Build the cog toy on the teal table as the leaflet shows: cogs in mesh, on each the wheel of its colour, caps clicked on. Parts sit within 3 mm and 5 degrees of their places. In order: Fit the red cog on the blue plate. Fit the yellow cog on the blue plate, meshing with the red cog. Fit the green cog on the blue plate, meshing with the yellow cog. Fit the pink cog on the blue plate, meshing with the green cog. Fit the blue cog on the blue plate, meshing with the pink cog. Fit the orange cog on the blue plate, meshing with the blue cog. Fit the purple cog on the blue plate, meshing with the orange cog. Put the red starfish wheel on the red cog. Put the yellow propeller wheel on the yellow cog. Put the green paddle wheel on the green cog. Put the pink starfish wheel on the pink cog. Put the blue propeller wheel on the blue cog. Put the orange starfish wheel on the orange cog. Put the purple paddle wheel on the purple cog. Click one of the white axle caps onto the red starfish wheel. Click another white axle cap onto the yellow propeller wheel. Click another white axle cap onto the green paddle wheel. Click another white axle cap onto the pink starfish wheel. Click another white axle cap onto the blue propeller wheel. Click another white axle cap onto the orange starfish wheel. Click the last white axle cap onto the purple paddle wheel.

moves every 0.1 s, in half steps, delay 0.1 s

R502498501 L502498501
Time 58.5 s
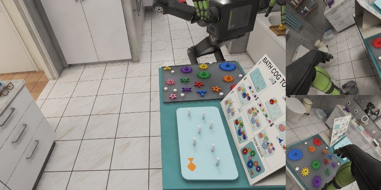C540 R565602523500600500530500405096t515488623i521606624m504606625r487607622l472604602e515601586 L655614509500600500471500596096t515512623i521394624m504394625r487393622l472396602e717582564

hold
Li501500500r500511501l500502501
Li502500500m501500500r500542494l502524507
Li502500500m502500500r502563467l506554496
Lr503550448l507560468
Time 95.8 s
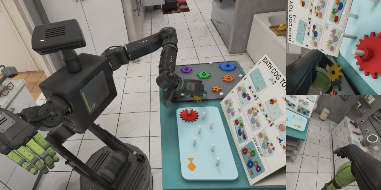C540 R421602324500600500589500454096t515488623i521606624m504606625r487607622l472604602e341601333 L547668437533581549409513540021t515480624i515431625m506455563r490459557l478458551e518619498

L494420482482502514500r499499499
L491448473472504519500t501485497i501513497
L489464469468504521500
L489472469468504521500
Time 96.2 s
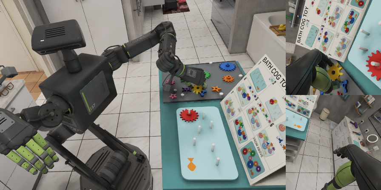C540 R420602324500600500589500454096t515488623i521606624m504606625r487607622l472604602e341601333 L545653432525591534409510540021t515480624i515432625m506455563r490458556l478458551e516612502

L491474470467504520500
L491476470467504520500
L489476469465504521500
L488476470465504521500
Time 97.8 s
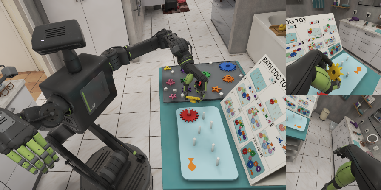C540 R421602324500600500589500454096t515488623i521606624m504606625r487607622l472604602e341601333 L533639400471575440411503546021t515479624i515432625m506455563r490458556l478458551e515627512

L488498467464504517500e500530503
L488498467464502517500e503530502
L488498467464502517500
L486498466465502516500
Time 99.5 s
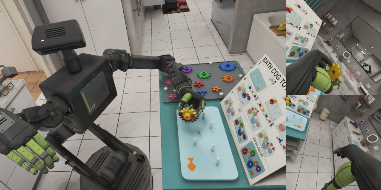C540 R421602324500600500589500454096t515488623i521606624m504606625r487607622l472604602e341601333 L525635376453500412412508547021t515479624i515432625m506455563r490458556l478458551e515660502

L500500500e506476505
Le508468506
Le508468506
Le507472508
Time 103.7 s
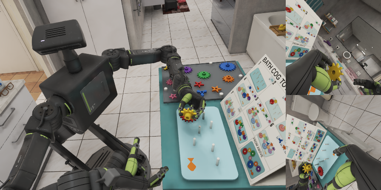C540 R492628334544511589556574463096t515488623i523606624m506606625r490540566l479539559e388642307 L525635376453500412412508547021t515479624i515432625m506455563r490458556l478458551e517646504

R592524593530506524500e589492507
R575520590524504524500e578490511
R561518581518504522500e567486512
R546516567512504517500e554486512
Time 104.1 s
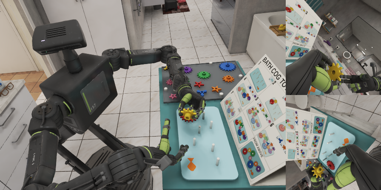C540 R511633354545501589539590480096t515488623i523606624m506606625r490540566l479539559e408641309 L525635376453500412412508547021t515479624i515432625m506455563r490458556l478458551e517646504

R533514552507504513500e544492512
R521506535505502509500e531492509
R511502519
hold
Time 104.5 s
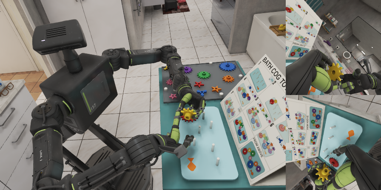C540 R518635364547500589530594484096t515488623i523606624m506606625r490540566l479539559e417639311 L525635376453500412412508547021t515479624i515432625m506455563r490458556l478458551e517646504

hold
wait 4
R496496502
hold
hold
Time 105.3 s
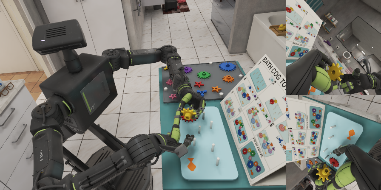C540 R518636364547500588530594484096t515488623i523606624m506606625r490540566l479539559e418638311 L525635376453500412412508547021t515479624i515432625m506455563r490458556l478458551e517646504

hold
Rt500508501i500489501m500492500
Rt500512501i500485501m500488500
Rt500513501i501487500m500488500
Rt500512500i501489500m500488500
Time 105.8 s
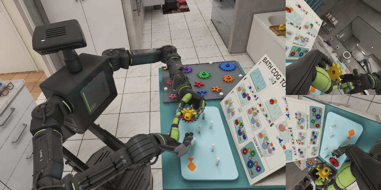C540 R518635364547500588531594484082t515498624i523592625m506597625r490540566l479539559e418638311 L525635376453500412412508547021t515479624i515432625m506455563r490458556l478458551e517646504

R498498503t500513500i500488500m500488500
Rt500512500i500488500m500488500
Rt500512500i500489500m500488500
Rt500510500i500495500m501489500
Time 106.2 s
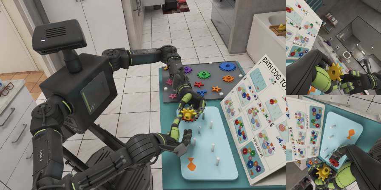C540 R518635364547500588531594484052t515512624i524578625m506582625r490540566l479539559e418638311 L525635376453500412412508547021t515479624i515432625m506455563r490458556l478458551e517646504

Rt500502500i500496500m501495500
Rt500502500m500497500
Rt500504499i500497499m500497499
Rt500501500i500499500m500499500
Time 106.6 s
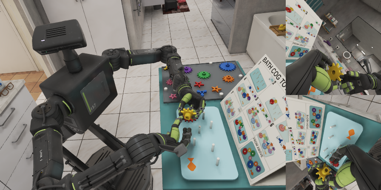C540 R518635364547500588531594484040t515518624i524573625m506574625r490540566l479539559e418638311 L525635376453500412412508547021t515479624i515432625m506455563r490458556l478458551e517646504

Rt500506499i500497500m500496499r500500499
R500496503500496500500t500500501i500501500m500501500r499500500
R505496509503492500500r499500500
R513494523505490497500t500498500i500502500r500500501
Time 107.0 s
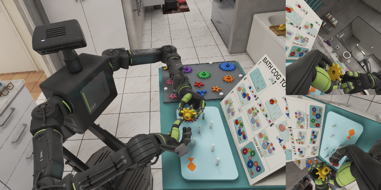C540 R518635365545500589531594485035t515522624i524571625m506572625r490540566l479539559e418638311 L525635376453500412412508547021t515479624i515432625m506455563r490458556l478458551e517646504

R517494534505490497500
R514494531
R507496523501498498500
R503496512r500500499
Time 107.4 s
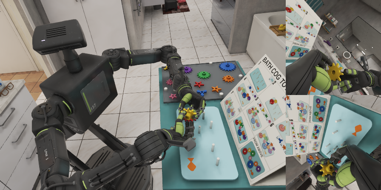C540 R521634371540496592533594490037t515521624i524573625m507573625r490540567l479539559e423640314 L525635376453500412412508547021t515479624i515432625m506455563r490458556l478458551e517646504

R499498504
hold
hold
R499498502t500507500i500493500m500493500
R499498504t500511500i500489500m500489500
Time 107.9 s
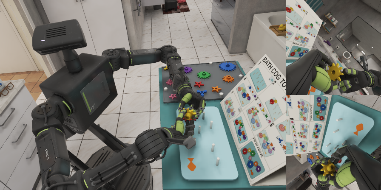C540 R522634371540496592533594490037t515521624i524572625m507573625r490540566l479539559e424640314 L525635376453500412412508547021t515479624i515432625m506455563r490458556l478458551e517646504

Rt500511500i500489500m500489500
Rt500504499i499498499m500498499
Rt502515495i498494498m499494497r500501498l500501498
Rt503529487i498486494m499487493r500500497
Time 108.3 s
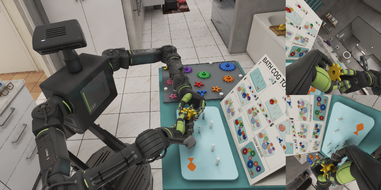C540 R522634372540496592533594490017t515532624i524563625m506564625r490540566l479539559e424640314 L525635376453500412412508547021t515479624i515432625m506455563r490458556l478458551e517646504

Rt505536481i498481492m499482491r500500497l501500497
Rt504533483i497481492r500500497l501501498
Rt504533483i496479492m499480491r500500497l501501498
Rr500500497l500500498
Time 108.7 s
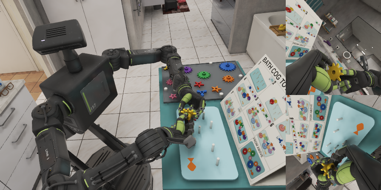C540 R522634372540496592533594490011t515536622i524562624m506563624r490540562l479540556e424640314 L525635376453500412412508547021t515479624i515432625m506455563r490458556l478458551e517646504

Rr500500497l500500498 Li502513497r500499500
Rt504531484i496481492m502485492l500500498 Lt501493499i501505499m500500502r500500501l500501501
Rt504527487i497483493m502487493r500501497l500501498 Lt500507500i500490501m500500506r500501506l500501503
Rt503524489i497484494m501488494l500501498 Lt500516501i500479501m500499508l501503506
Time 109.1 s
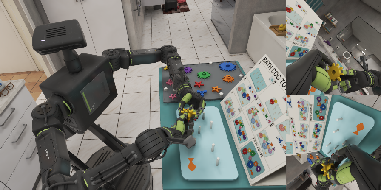C540 R522634372540496592533594490011t516536622i524562625m505561624r490540559l479540553e424640314 L525635376453500412412508547021t515480624i515431625m506456565r490458557l478459552e517646504

Rt502522491i497485495m500489495 Lt500518500i500479500m500500506r500501507l501502507
Rt501521492i497487495m500490495r500501499l500501499 Lt500512500m500501505r500501505
R499498502t501519493 Li500496500
Rt501518493m501491496r499501499 Lt500501500
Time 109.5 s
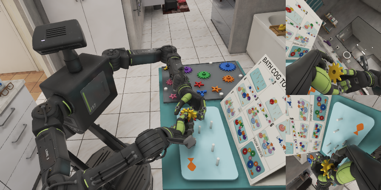C540 R522634372540496592533594490011t515535623i524562625m505561624r490541557l478542551e424640314 L525635376453500412412508547049t515497624i515409625m506456573r490460565l479461559e517646504

Ri497488496r499501499 Li500501500m500500501
Rt502520492 Lt500499500
Rt502522491i497487495m500490495r500501500
hold
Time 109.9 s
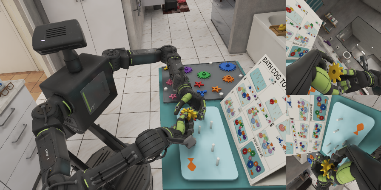C540 R522634372540496592533594490012t515535623i524562625m506561624r490542556l478542551e424640314 L525635376453500412412508547049t515497624i515410625m506456574r490460566l479461559e517646504

Le500506497
Le498516496
Rt502523491i497485495m500489495
Le497520498
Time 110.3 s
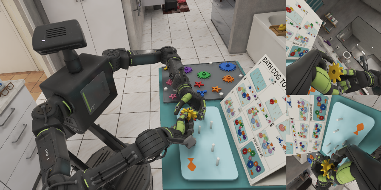C540 R522634372540496592533594490012t515535623i524562625m506561624r490543556l478542551e424640314 L525635376453500412412508547049t515497624i515410625m506456574r490460566l479461559e517648504

hold
Rt502522491 Le495524496
Rt501520492i498486495m500490495 Le494530495
Rt501519492 Le493530492
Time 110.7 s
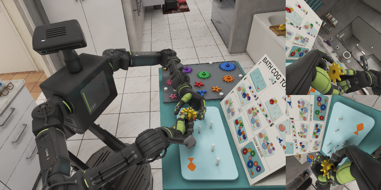C540 R522634372540496592533594490012t515535623i523562625m506561625r490543556l478542551e424640314 L525635376453500412412508547049t515497624i515410625m506456574r490460566l479461559e517652504

Rt501519493i498487495 Le493530492
Rt501518493m500491496 Le490538490
Le488542486
L497496500e485546483
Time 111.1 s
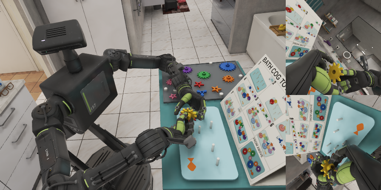C540 R522634372540496592533594490012t514535623i524561625m506561624r490543556l478542551e424640314 L525635376453500412412508547049t515497624i515410625m506456574r490460566l479461559e515659502

Le482554478
Le477560471
Rt503519493 L497498500e472564465
L503498502500500500500
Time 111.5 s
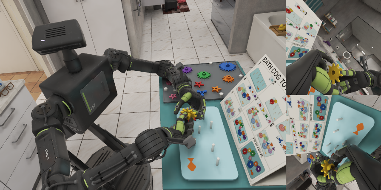C540 R522634372540496592533594490012t514535623i524561625m506561624r490543556l478542551e424640314 L525635376453500412412509547049t515497624i515410625m506456574r490460566l479461559e512668499

hold
hold
hold
hold
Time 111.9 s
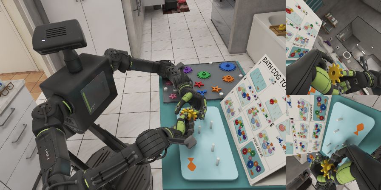C540 R522634372540496592533594490012t515535623i524561625m506561624r490543556l478542551e424640314 L525635377453500412412508547049t515497624i515410625m506456574r490460566l479461559e512667499

R497496500 L496496502
R499488502e502490501 L497488500e498494499
R499472502e502474501 L499472502e498478499
R499456502e502460501 L499456502e500462497
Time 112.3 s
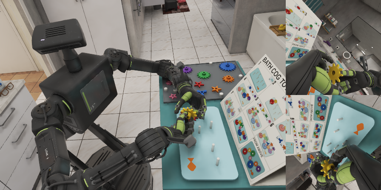C540 R522633372540496592533594490012t515535623i524561625m506561624r490543556l478542551e424639314 L525633376453500412412508547049t515497624i515410625m506456574r490460566l479461559e512667499

R499446502e502454501 L497448500e501454498
R498446503e504452501 L497446500e502452497
R499450502e502454501 L496448502e501454498
R497456500e502458501 L496454502e500456500
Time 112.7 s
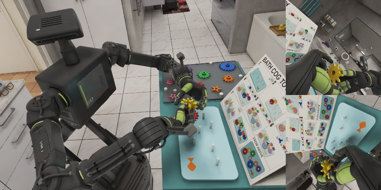C540 R522622372540496592533594490012t515535623i524561625m506561624r490543556l478542551e425629314 L525622377453500412412508547049t515497624i515410625m506456574r490460566l479461559e512657498

R497454500e502458501 L499456502e500454500
R498454503e502456501 L499454502e500454500
R499458502e500458500 L499458502e500456500
R499468502e498462499 L497468500e499460502
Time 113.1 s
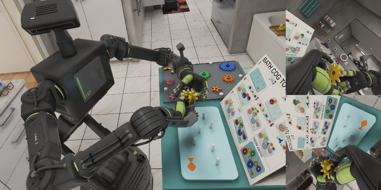C540 R522612372540496592533594490012t515535623i524561625m506561624r490543556l478542551e425620314 L525612377453500412412508547049t515497624i515410625m506456574r490460566l479461559e512648498

R497484500 L497484500e499476502
hold
hold
hold
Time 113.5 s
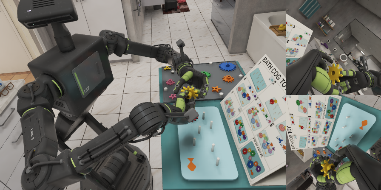C540 R522610372540496592533594490012t515535623i524561625m506561624r490543556l478542551e424615314 L525610376453500412412508547049t515497624i515410625m506456574r490460566l479461559e512642499

hold
R493496492t504519493i497487495
R488498480
R482500465
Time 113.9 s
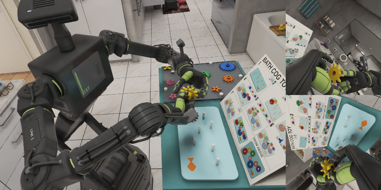C540 R521609371540496592533594490012t515535623i524561625m506561624r490543556l478542551e424615314 L525610377453500412412508547049t515497624i515410625m506456574r490460566l479461559e512642499

R478500460
R482498465
R486498476
R493498489
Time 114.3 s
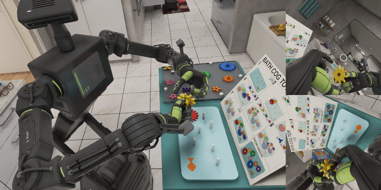C540 R518610363540496592533594490012t516534623i524561625m506561624r490543556l478542551e419616312 L525610376453500412412508547049t515497624i515410625m506456574r490460566l479461559e512642499

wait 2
R499498502
hold
L499500504501498498500
L505508509507496495500
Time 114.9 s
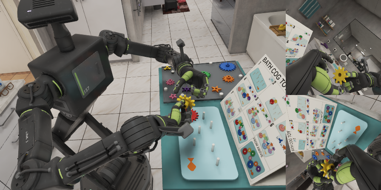C540 R517610362540496592533594490012t516534623i524561625m506561624r490543556l478542551e418616312 L525610376453500412412508547049t515497624i515410625m506456574r490460566l479461559e512642499

L518526516516494490500
L532544530529490482500
L550560550541486477500
L564574574552482473500e502444562
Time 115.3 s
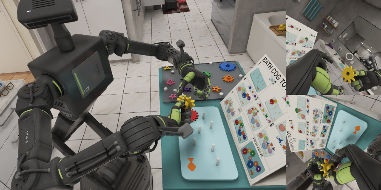C540 R517610361540496592533594490012t516534623i524561625m506561624r490543556l478542551e418616312 L530616380458515410410510543049t515497624i515410625m506456574r490460566l479461559e512640503

L580582602562478470500e495438575
L589582632568474469500e485436580
L592576662572472473500e475440580
L586566688573470479500e465440580
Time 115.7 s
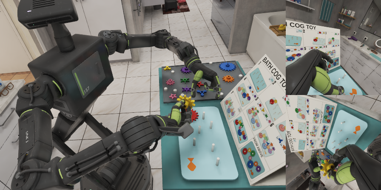C540 R517610362540496592533594490012t516534623i524561625m506561624r490543556l478542551e418616312 L547635402480559422406511533049t515497624i515410625m506456574r490460566l479461559e510627519

Rt502519493 L574556706574470484500e456440582
L555544714569470491500e450450573
L535532711562470498500e446464565
L513522694554472502500e447470557
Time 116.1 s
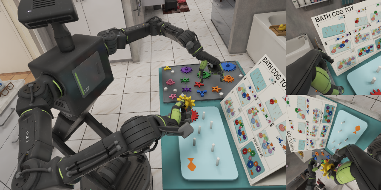C540 R517610362540496592533594490012t515534623i524561625m506561624r490543556l478542551e418616312 L563650447502592461402509516049t515497624i515410625m506456574r490460566l479461559e500615536

L498516664545476505500e454476545
L490508632535482507500
L488504593525486507500
L490502551515492504500
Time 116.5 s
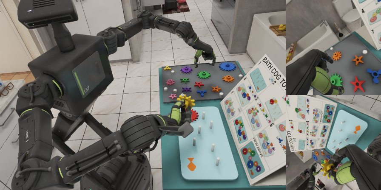C540 R517610362540496592533594490012t515534623i524561625m506561624r490543556l478542551e418616312 L564654484502600494400502500049t515497624i515410625m506456574r490460566l479461559e489610547

L495498516
hold
hold
hold
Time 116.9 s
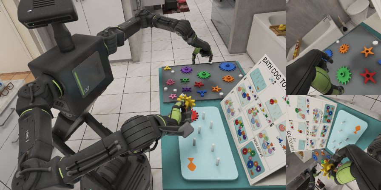C540 R518610362540496592533594490012t515534623i524561625m506561624r490543556l478542551e418616312 L563655492500600500400500497049t515497624i515410625m506456574r490460566l479461559e487609549

hold
Rt502519493i497486494
L494496498
hold
Rt502521492m500491496
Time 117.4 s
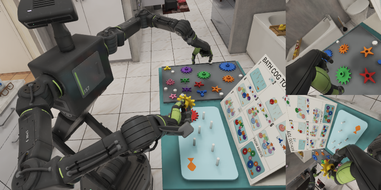C540 R518610362540496592533594490012t515534623i524561624m506561624r490543556l478542551e418616312 L562655491500600500400500497049t515497624i515410625m506456574r490460566l479461559e487609549

hold
Rt503522491i497485494m500490495
hold
R499498502498500499500
